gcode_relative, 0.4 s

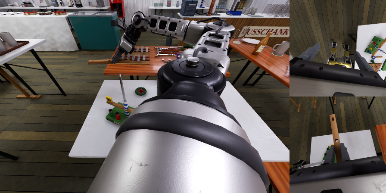R 391 -514 342, 60 28 -75, 42 -91 0, 19. L 385 121 501, 0 0 -100, 0 -100 0, 110. Base. Head -70 45. Camera 68 -76 597, 24 -66 -71, -94 -34 0

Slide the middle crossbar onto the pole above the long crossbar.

T1 G91 G1 X-0.5 Y0.1 Z-0.4 A0.0 B0.0 C0.0 S0.4
T2 G91 G1 X0.7 Y-1.0 Z-0.3
M100 (base) 0.0 0.0 -6.5
